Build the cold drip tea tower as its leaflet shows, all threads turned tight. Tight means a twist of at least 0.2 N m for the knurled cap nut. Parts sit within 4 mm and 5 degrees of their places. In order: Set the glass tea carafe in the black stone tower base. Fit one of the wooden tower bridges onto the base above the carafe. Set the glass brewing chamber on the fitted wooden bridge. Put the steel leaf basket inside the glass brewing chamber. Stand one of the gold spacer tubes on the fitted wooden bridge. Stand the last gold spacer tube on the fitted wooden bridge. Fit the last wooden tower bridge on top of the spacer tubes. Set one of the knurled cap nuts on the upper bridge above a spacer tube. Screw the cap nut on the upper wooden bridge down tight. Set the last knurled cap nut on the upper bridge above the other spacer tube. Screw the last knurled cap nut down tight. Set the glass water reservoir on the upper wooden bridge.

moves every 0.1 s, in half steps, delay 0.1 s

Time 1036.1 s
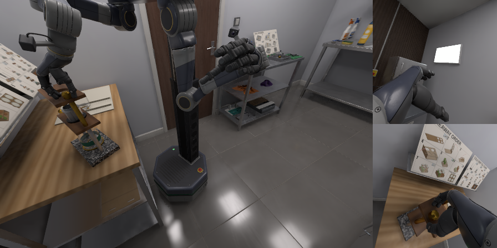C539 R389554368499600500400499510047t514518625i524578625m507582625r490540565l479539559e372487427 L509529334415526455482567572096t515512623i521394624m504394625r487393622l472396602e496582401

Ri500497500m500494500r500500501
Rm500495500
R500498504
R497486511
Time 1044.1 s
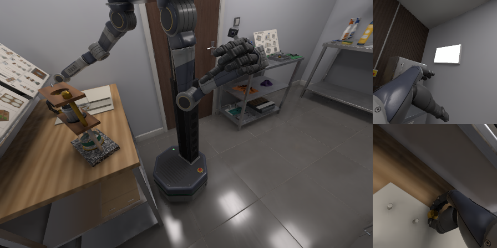C539 R268630467500600500410500456018t515529624i523562625m506562625r490540563l479539557e356547506 L509529334415526455482567572096t515512623i521394624m504394625r487393622l472396602e496582401

Rr500500497
R503498501r500500497l500500498
R503490501t502517495r500500497l500500498
R501484502
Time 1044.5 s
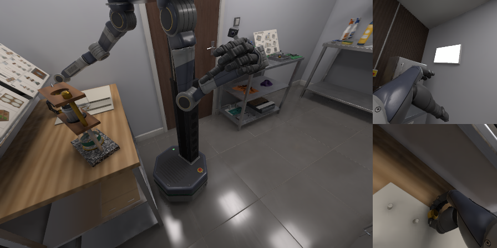C539 R268630467500600500410500456018t515530624i524562625m506562625r490540560l479540554e356547507 L509529334415526455482567572096t515512623i521394624m504394625r487393622l472396602e496582401

R500478500r500501497l500501498
R503480501e494484510
R504486500
R503494501r500501499l500501499
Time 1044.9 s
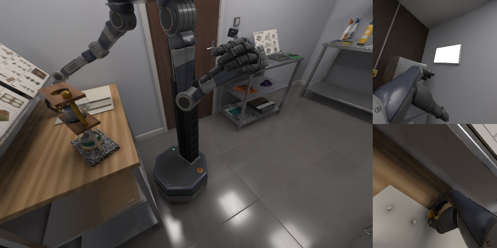C539 R268626467499600500410499456018t515530624i524562625m506562625r490541557l478541552e356544509 L509528334415526455482567572096t515512623i521394624m504394625r487393622l472396602e496582401

hold
hold
Rr499501499
hold
R509490507500498500500
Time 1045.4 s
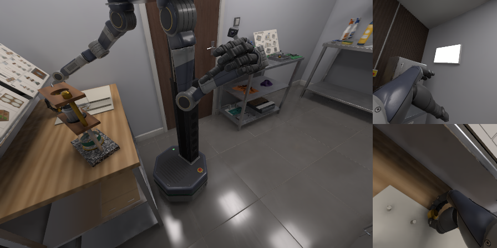C539 R268626467499600500410499456018t515530624i524562625m506562625r490542556l478542551e356544509 L509529334415526455482567572096t515512623i521394624m504394625r487393622l472396602e496582401

R520480518500492500500
R535464535500486500500
R550448549498478501500
R556434555498472501500e545482585
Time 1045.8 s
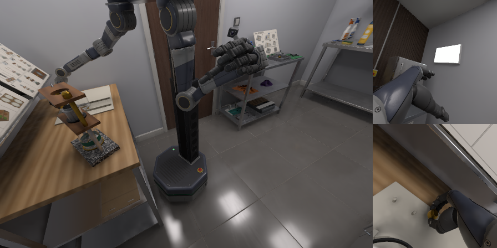C539 R275619474499600500416499447018t515530624i524562625m506562625r489543556l478542551e362543522 L509529334415526455482567572096t515512623i521394624m504394625r487393622l472396602e496582401

R556420551500468500500
R552412541500464500500
R547408528499462498500
R543406514499462498500e516464535
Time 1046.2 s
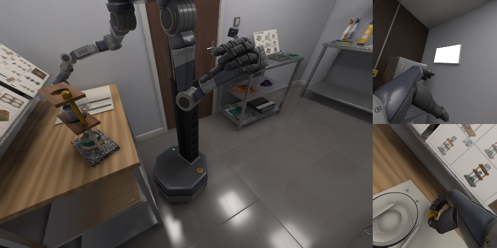C539 R286601483499600499432499427018t515530624i524562625m506562625r489543556l478542551e371537536 L509528334415526455482567572096t515512623i521394624m504394625r487393622l472396602e496582401

R540406502500462500500e506460526
R539410491500460500500e500464516
R538414478499460498500e490466506
R537418469499462498500e485466502
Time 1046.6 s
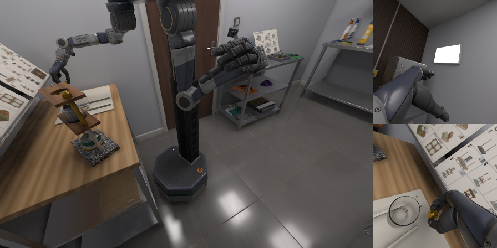C539 R294582481498600499456499410018t515530624i524562625m506562625r489543556l478542551e372529541 L509529334415526455482567572096t515512623i521394624m504394625r487393622l472396602e496582401

R537424460500462500500e481470495
R538430454500462500500e478470490
R539436449499460498500e475474485
R539440449497462499500e474476483
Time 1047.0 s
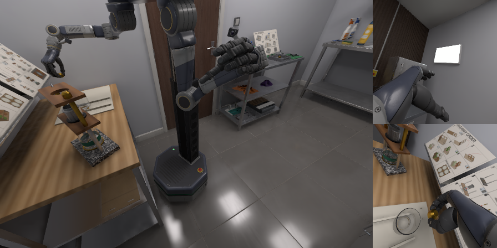C539 R302567471499600499484499401018t515530624i524562625m506562625r489543556l478542551e368523539 L509529334415526455482567572096t515512623i521394624m504394625r487393622l472396602e496582401

R540444446498462501500e472476480
R543450442500462500500e468476473
R544454441499462498500e468478470
R546458440499462498500e469482467
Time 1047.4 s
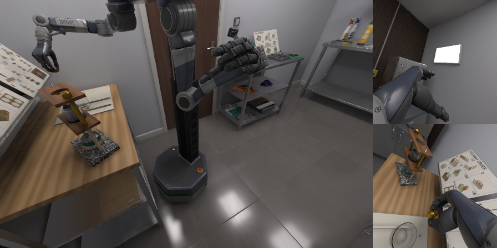C539 R310556458499600498514498401018t515530624i524562625m506562625r489543556l478542551e361518534 L509528334415526455482567572096t515512623i521394624m504394625r487393622l472396602e496582401

R547462438500462500500e470484464
R550464436500464500500t503517495i498490497e466482458
R552466435498464501500e465482453
R553468432497462499500e468488449
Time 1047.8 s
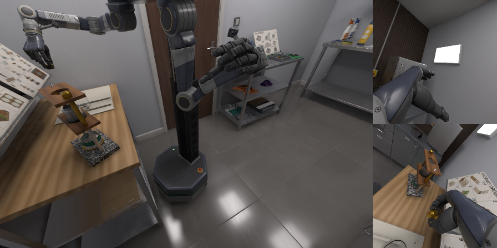C539 R321548444500600497541498409018t516529624i524562625m506562625r489543556l478542551e354514525 L509529334415526455482567572096t515512623i521394624m504394625r487393622l472396602e496582401

R554472431499462498500e467488440
R556476430500462500500e467486436 Le498500501
R559480426498462501500e470484434
R564482423499464498500
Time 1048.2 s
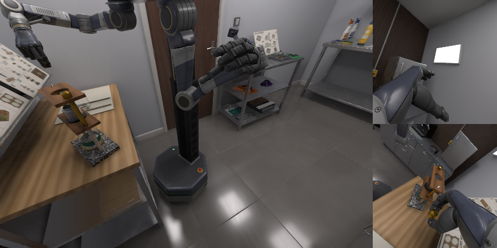C539 R332543427501600497566497425018t516529624i524562625m506562625r489543556l478542551e346511511 L509529334415526455482567572096t515512623i521394624m504394625r487393622l472396602e496583401

R567484421500464500500
R568490418498464501500e480494412
R568498418499466498500e487494410
R563506426499472498500e492496416
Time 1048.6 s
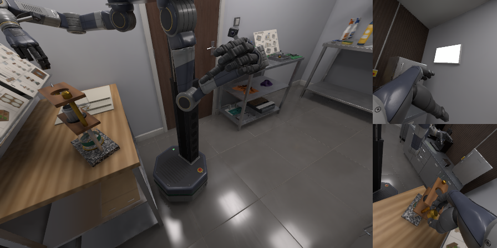C539 R346541408502600497584497446018t516529624i524562625m506562625r489543556l478542551e342509492 L509528334415526455482567572096t515512623i521394624m504394625r487393622l472396602e496582401

R552510439498478501500e498504429
R535516454498482501500e501508443
R519524470500486500500e502508457
R507522484500492500500
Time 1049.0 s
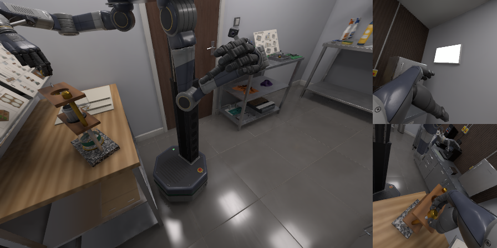C539 R355546396502600498591497460018t516529624i524562625m506562625r489543556l478542551e341510479 L509529334415526455482567572096t515512623i521394624m504394625r487393622l472396602e496582401

hold
R501500502
hold
hold
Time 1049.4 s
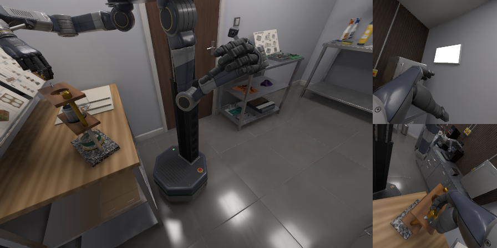C539 R354546396502600497592497460018t516529624i524562625m506562625r489543556l478542551e341511478 L509529334415526455482567572096t515512623i521394624m504394625r487393622l472396602e496582401

R499506503
R499512503
R499514503
R499514503
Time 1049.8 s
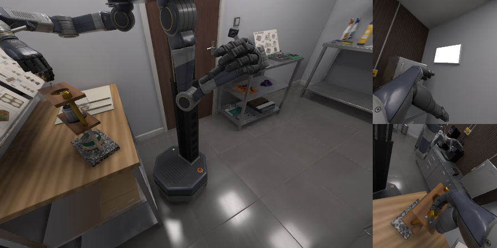C539 R354549396502600497592497460018t516529624i524562625m506562625r489543556l478542551e341512478 L509529334415526455482567572096t515512623i521394624m504394625r487393622l472396602e496582401

R500514504
R502514503
R501514502
R501512502
